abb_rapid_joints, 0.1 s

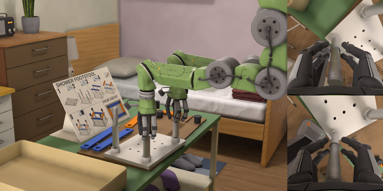R joints -1 -36 86 49 138 123 -174, 439 -188 137, -1 1 -100, 68 -73 -1, 32, tips 18 -24 147, 18 24 147, -18 24 146, -18 -24 147. L joints -19 -7 86 10 35 -109 173, 513 46 141, 0 0 -100, 48 -88 0, 32, tips 18 24 147, 18 -24 146, -18 -23 147, -18 24 147. Torso joints 829. Base. Camera 141 1481 741, 25 -93 -29, -97 -26 1
T_ROB_R: MoveAbsJ [-1.3,-36.4,86.2,48.9,137.9,122.7,-173.8], vmax, fine, tool0;
T_ROB_R: g_MoveTo 31.7;
T_ROB_R: Set_thumb [18.2,-23.7,146.7];
T_ROB_R: Set_index [18.4,24.0,146.7];
T_ROB_R: Set_middle [-18.4,23.9,146.4];
T_ROB_R: Set_ring [-18.4,-23.8,146.6];
T_ROB_L: MoveAbsJ [-19.3,-6.6,85.8,10.3,35.0,-108.8,172.8], vmax, fine, tool0;
T_ROB_L: g_MoveTo 31.6;
T_ROB_L: Set_thumb [18.1,23.6,146.8];
T_ROB_L: Set_index [18.4,-24.0,146.4];
T_ROB_L: Set_middle [-18.4,-23.3,146.8];
T_ROB_L: Set_ring [-18.4,23.7,146.6];
Set_torso [829.0];
Set_base [0.0,0.0,0.0];

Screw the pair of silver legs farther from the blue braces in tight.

T_ROB_R: MoveAbsJ [-1.3,-36.4,86.1,49.1,138.0,122.7,-173.6], vmax, fine, tool0;
T_ROB_R: g_MoveTo 31.4;
T_ROB_R: Set_thumb [18.1,-24.2,146.8];
T_ROB_R: Set_index [18.4,24.5,146.9];
T_ROB_R: Set_middle [-18.4,24.1,146.6];
T_ROB_R: Set_ring [-18.4,-24.4,146.7];
T_ROB_L: MoveAbsJ [-19.3,-6.6,85.8,10.2,34.9,-108.8,172.6], vmax, fine, tool0;
T_ROB_L: g_MoveTo 31.7;
T_ROB_L: Set_index [18.4,-24.1,146.7];
T_ROB_L: Set_middle [-18.4,-23.2,146.8];
T_ROB_L: Set_ring [-18.4,23.6,146.7];
Set_base [0.0,0.1,0.0];
